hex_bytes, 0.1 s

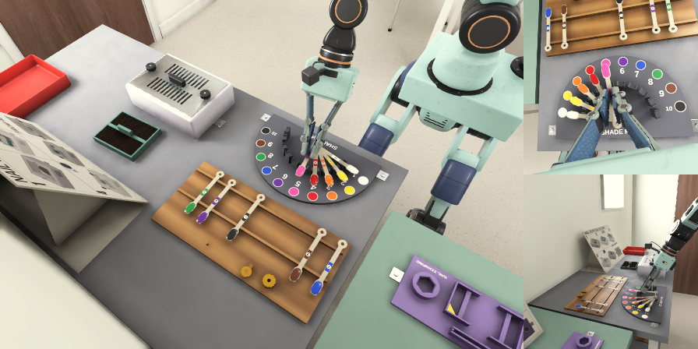R 90 602 489, -20 89 -41, -90 0 43, 8. Base. Camera 667, -2 82 57, 100 3 0

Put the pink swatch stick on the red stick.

7EB7F882F7F68077F9FFF800800800
